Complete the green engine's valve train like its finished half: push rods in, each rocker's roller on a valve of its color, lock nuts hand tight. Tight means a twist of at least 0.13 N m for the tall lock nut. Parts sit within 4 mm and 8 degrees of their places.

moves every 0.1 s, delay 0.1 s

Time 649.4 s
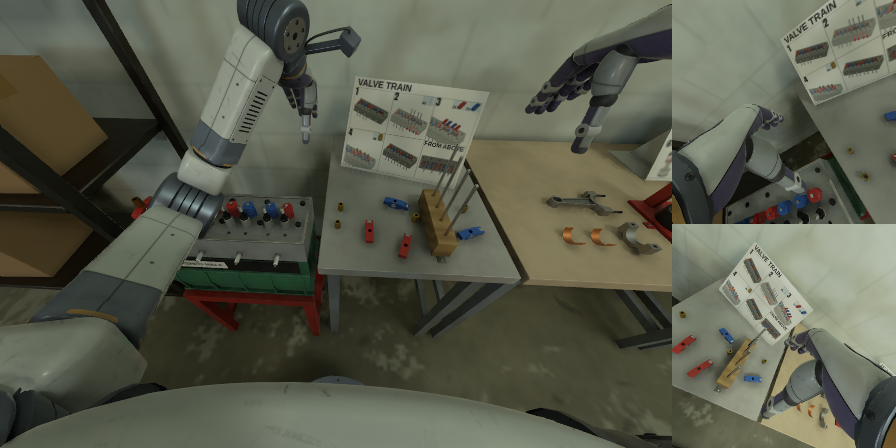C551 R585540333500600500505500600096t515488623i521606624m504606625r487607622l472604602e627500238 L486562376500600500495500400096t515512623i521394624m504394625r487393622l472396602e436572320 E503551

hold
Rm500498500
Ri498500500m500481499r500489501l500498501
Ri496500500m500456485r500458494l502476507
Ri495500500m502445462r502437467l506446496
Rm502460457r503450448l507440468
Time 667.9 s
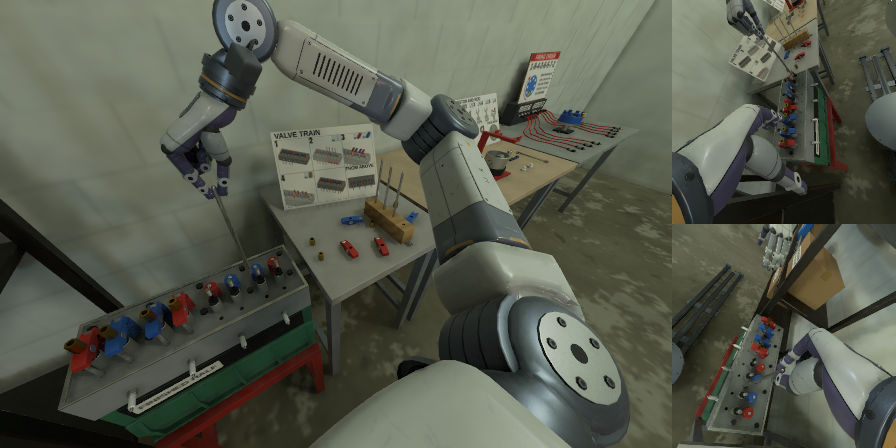C541 R446548324500600500409501458000t515536625i516554626m506545564r490541558l478541552e539533351 L390557252500600500451500413096t515512623i521394624m504394625r487393622l472396602e374567177 E460540

R468517480500492500500e468502498
R474522483500494501500e475504498
R481526488500495501500e484510500
R487528492
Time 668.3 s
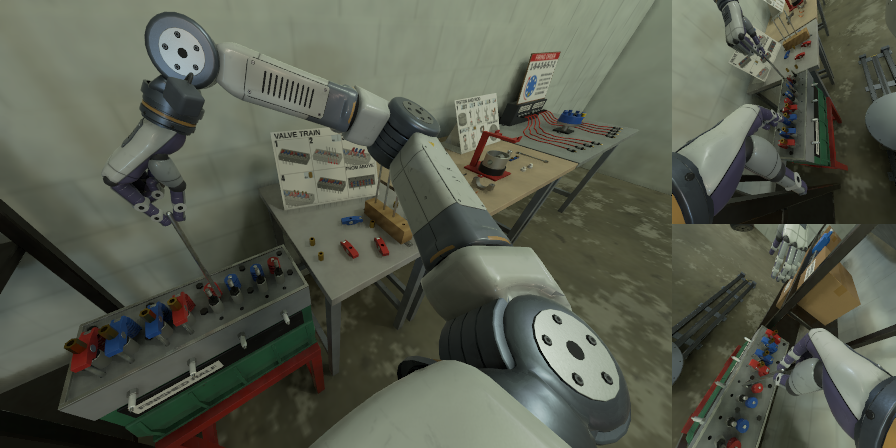C541 R435556317501600500414501449000t515536625i516554626m506545564r490541558l478541552e528535350 L390557252500600500451500413096t515512623i521394624m504394625r487393622l472396602e374567176 E460540

R493528496500498500500
R496525497
R499520499
R500514500500500501500
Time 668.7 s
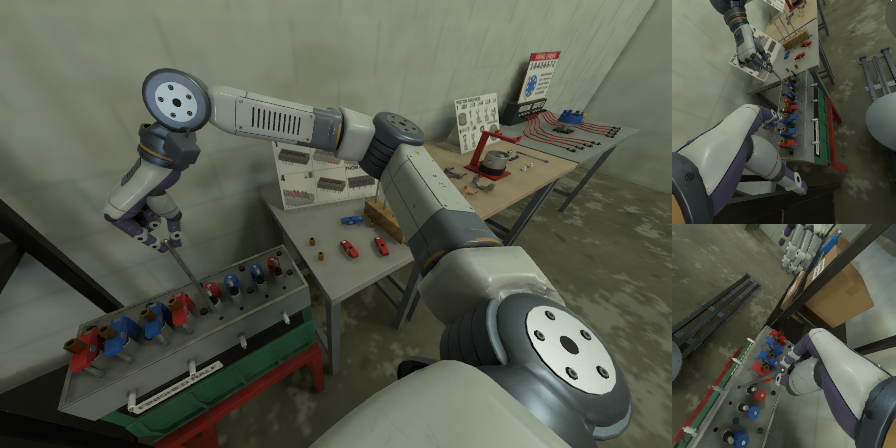C541 R432567315501600500415501447000t515536625i516554626m506545564r490541558l478541552e526540351 L390557252500600500451500413096t515512623i521394624m504394625r487393622l472396602e374567176 E460540

R500509500
R500505500
hold
hold
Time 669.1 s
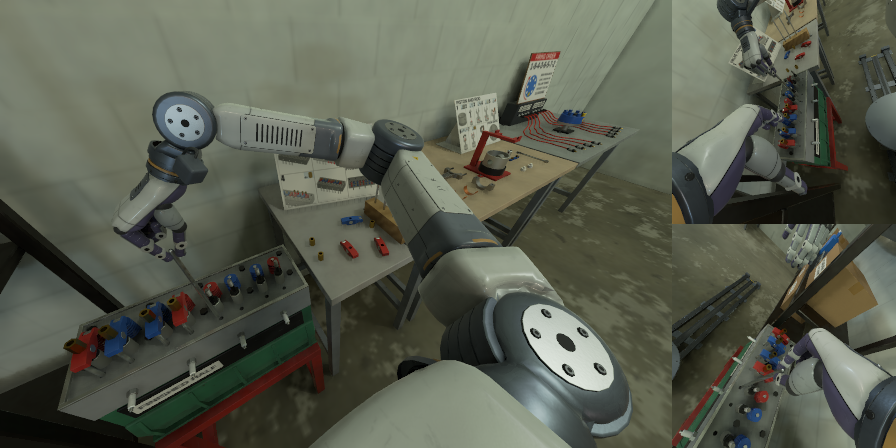C541 R432570315500600500415500447000t515536625i516554626m506545564r490541558l478541552e527542352 L390557252500600500451500413096t515512623i521394624m504394625r487393622l472396602e374567176 E460540

hold
R500500500
hold
R501501500
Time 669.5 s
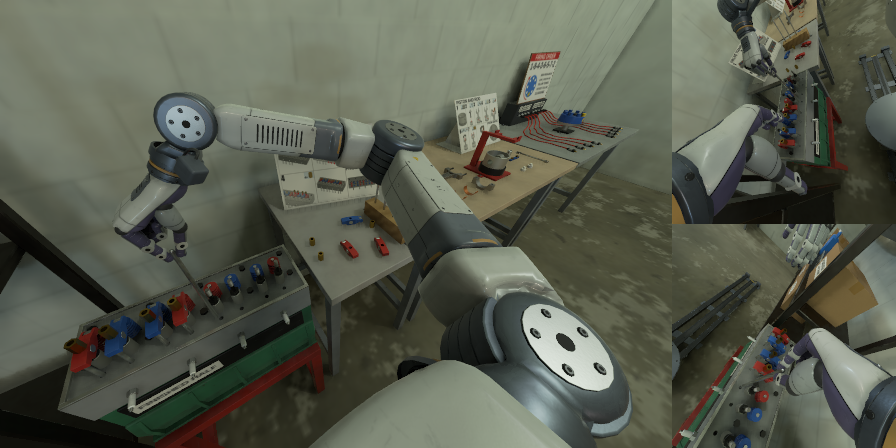C541 R432571315500600500415500447000t515536625i516554626m506545564r490541558l478541552e527542352 L390557252500600500451500413096t515512623i521394624m504394625r487393622l472396602e374567176 E460540

hold
R501501500
R501501500
R501501500
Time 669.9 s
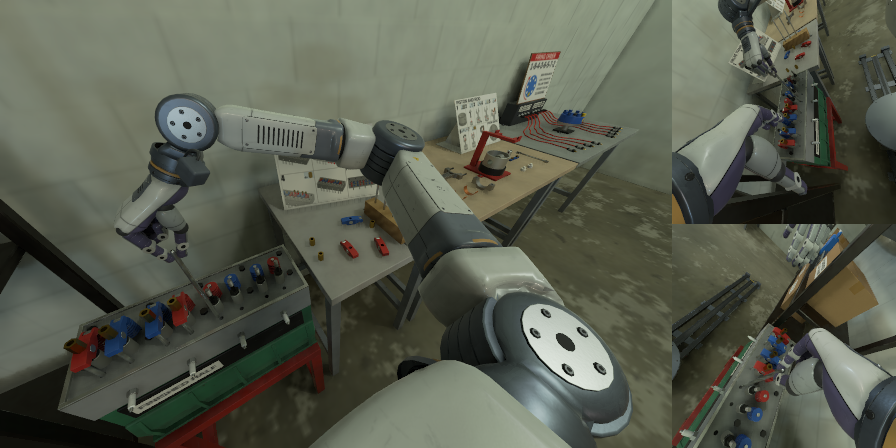C541 R432571315500600500415500447000t515536625i516554626m506545564r490541558l478541552e527542352 L390557252500600500451500413096t515512623i521394624m504394625r487393622l472396602e374567176 E460540

R500501500
R500501500
hold
hold
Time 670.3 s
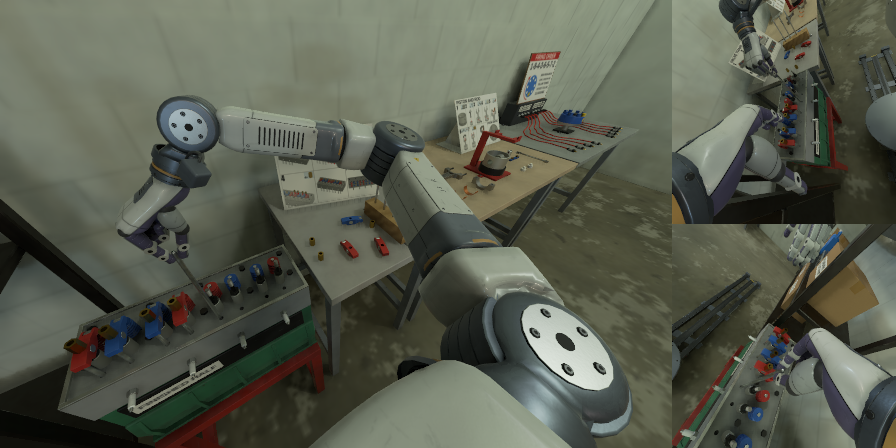C541 R432572315500600500415500447000t515536625i516554626m506545564r490541558l478541552e527543352 L390557252500600500451500413096t515512623i521394624m504394625r487393622l472396602e374567176 E460540

hold
R501502500
R501503501
R500503501
